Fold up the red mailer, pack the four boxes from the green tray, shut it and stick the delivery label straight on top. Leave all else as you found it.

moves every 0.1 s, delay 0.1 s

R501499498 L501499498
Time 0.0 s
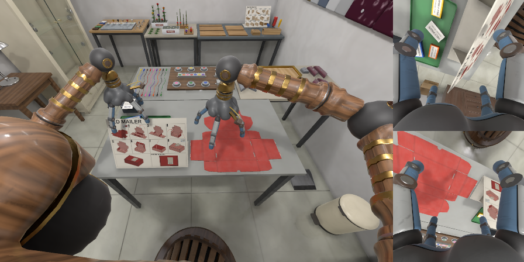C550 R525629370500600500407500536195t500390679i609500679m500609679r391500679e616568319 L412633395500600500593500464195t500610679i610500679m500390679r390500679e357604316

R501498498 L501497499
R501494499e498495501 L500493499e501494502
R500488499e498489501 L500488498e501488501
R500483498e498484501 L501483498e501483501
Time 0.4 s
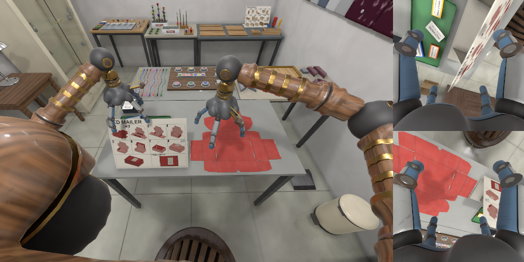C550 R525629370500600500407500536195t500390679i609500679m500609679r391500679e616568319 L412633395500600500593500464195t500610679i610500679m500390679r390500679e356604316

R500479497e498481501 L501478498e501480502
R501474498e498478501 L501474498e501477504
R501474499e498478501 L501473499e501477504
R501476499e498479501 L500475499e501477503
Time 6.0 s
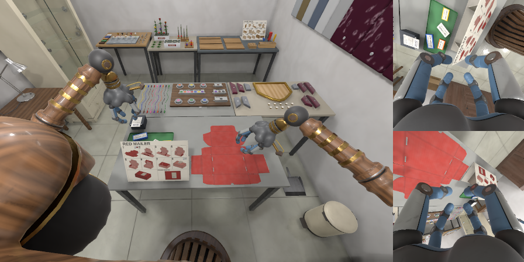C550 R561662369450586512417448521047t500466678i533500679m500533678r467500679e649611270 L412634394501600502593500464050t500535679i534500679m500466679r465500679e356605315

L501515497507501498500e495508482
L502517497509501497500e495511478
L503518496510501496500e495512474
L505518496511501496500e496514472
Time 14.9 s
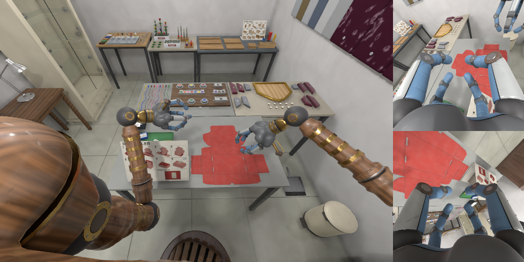C550 R561663370450586512417448521050t500465679i535500679m500535679r465500679e649611270 L484634398579540546560462430050t500535679i535500679m500465679r465500679e446672289

L505487505501504498500e496497516
L504488504501503499500e494496516
L503489504501503500500e493496515
L502490504501504500500e492496515
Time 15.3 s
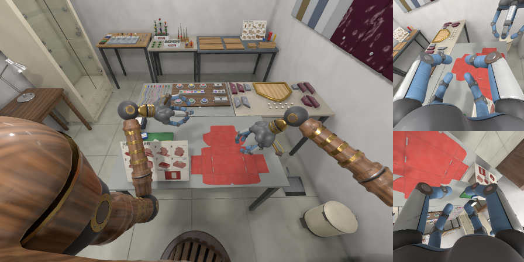C550 R561663369450586513417448521050t500465679i535500679m500535679r465500679e649611270 L487629400582539542556462426050t500535679i535500679m500465679r465500679e444671295

L501491503501504500500e491496514
L500493502500503500500e490496513
L500494502500503501500e488496513
L499494502500503501500e487495513
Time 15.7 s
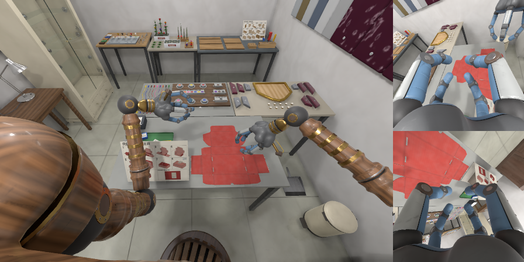C550 R561663369450586512417448521050t500465679i535500679m500535679r465500679e649611270 L488626402584539538552462423050t500535679i535500679m500465679r465500679e439669301

L498496501500503501500e486494511
L497498501500503502500e485494510
L496499500499503502500e485494510
L495500500499503502500e484494510
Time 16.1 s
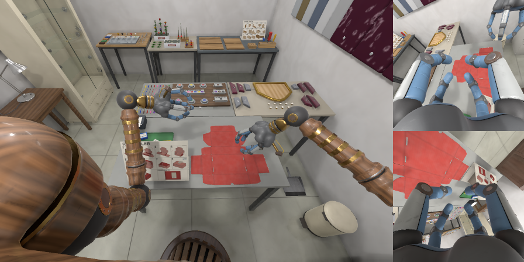C550 R561663369450586512417448521050t500465679i535500679m500535679r465500679e649611270 L487625403585541533549463421050t500535679i535500679m500465679r465500679e433667304

L495502500498503503500e483494508
L494503499498503503500e483494507
L493504498498502503500e483495505
L492506497498502503500e482495504
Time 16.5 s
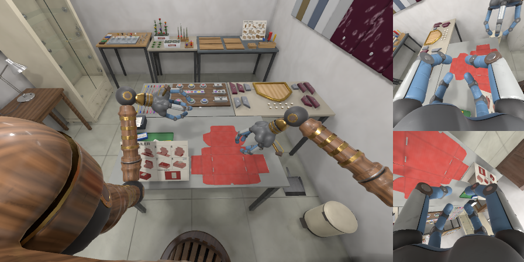C550 R561663369450586512417448521050t500465679i535500679m500535679r465500679e649611270 L485627403584546529547463420050t500535679i535500679m500465679r465500679e425665307

L492506497497502503500e482495504
L492508497497502503500e482494503
L491509496497502503500e482494502
L490509496497502503500e482494501
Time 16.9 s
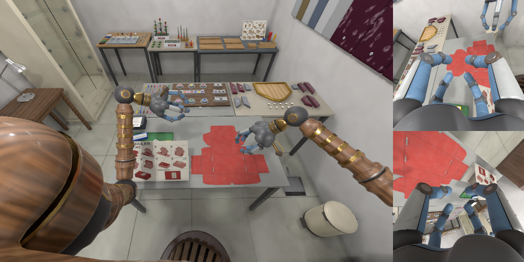C550 R561663369450586512417448521050t500465679i535500679m500535679r465500679e649611270 L481630402583551524547462420050t500535679i535500679m500465679r465500679e418663307

L490510495496502503500e483494501
L490510495496501503500e483494500
L491511494496501503500e483495499
L490512494496501503500e483495499
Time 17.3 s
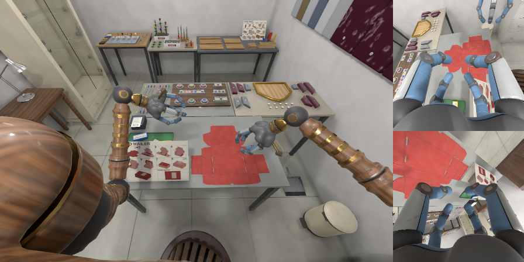C550 R561663369450586512417448521050t500465679i535500679m500535679r465500679e649611270 L477635400581556520547459422050t500535679i535500679m500465679r465500679e411661305

L489511494496501503500e484494498
L490511493496501503500e485494498
L490512492496501503500e486495497
L490512492496501503500e486495497
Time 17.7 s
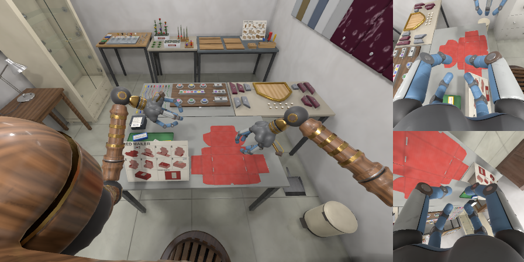C550 R561663369450586512417448521050t500465679i535500679m500535679r465500679e649611270 L472641398579560515548457423050t500535679i535500679m500465679r465500679e404660303

L490511493496501502500e486495497
L491511493496501502500e487495497
L491510492496500502500e488496497
L491510492497500502500e489496496
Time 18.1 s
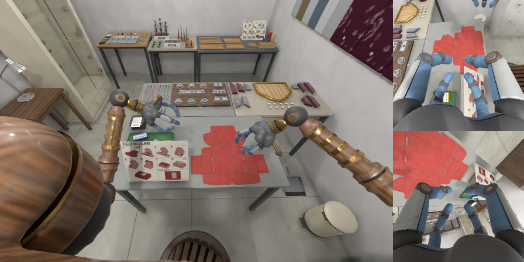C550 R561663369450586512417448521050t500465679i535500679m500535679r465500679e649611270 L468647395577563510548454426050t500535679i535500679m500465679r465500679e399658300

L492510493497501502500e490496497
L493509493497501502500e491495498
L493508493497500502500e491496498
L493507493497500501500e492497498
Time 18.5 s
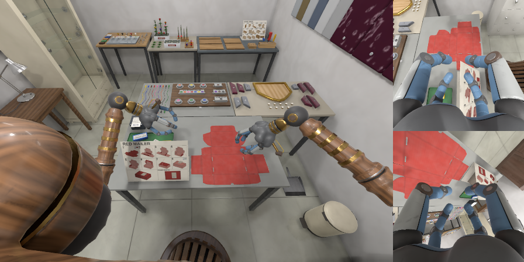C550 R561663369450586512417448521050t500465679i535500679m500535679r465500679e649611270 L464652392575566507549451428050t500535679i535500679m500465679r465500679e396657298

L494506493497500501500e493497498
L495505494498500501500e494496499
L496505495498500501500e494497499
L497504496e495497500
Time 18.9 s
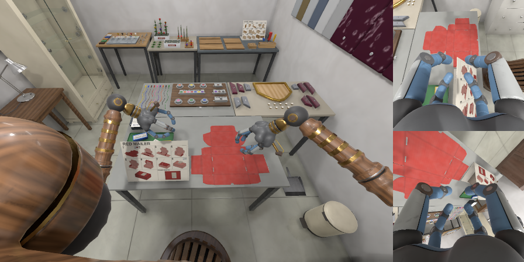C550 R561663370450586512417448521050t500465679i535500679m500535679r465500679e649611270 L462655390574567505550449430050t500535679i535500679m500465679r465500679e393657296

L497503496499500501500
L498502496499500501500
L499501497
hold
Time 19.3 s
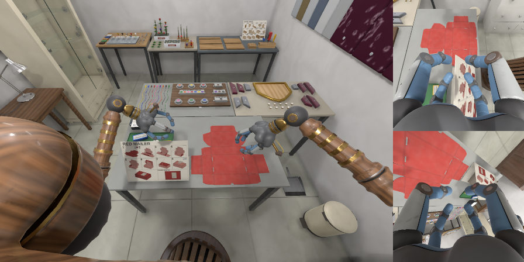C550 R561663370450586512417448521050t500465679i535500679m500535679r465500679e649611270 L460656389574568504551449431050t500535679i535500679m500465679r465500679e393656295

hold
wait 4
L500500499
hold
L500499498
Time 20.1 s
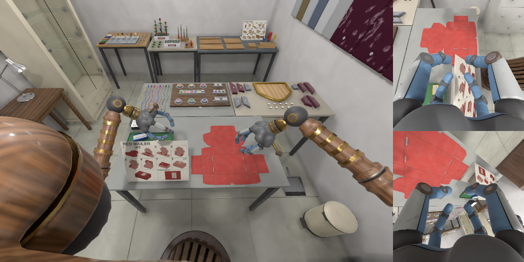C550 R561663370450586512417448521050t500465679i535500679m500535679r465500679e649611270 L460657389574568504551449431050t500535679i535500679m500465679r465500679e393656295

hold
B501499501
B507494509
B517486523
B528477537
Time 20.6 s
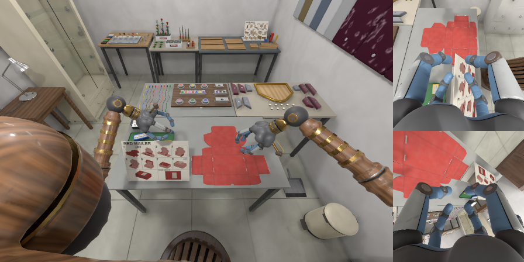C550 R562662370450586513417448521050t500465679i535500679m500535679r465500679e650611269 L461656390574568504550449431050t500535679i535500679m500465679r465500679e394657296

B536471546
B540468551
B539469551
B535472546
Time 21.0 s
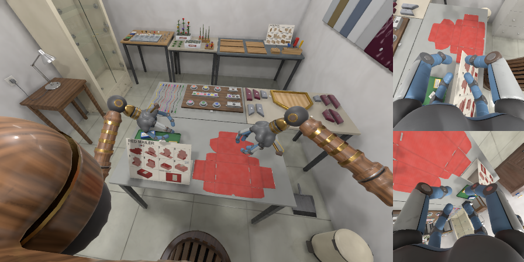C550 R561663370449585512417448521050t500465679i535500679m500535679r465500679e647611270 L460657389573568503551449431050t500535679i535500679m500465679r465500679e391656295

R495497495 L495498496 B527479537
B517487524
hold
hold
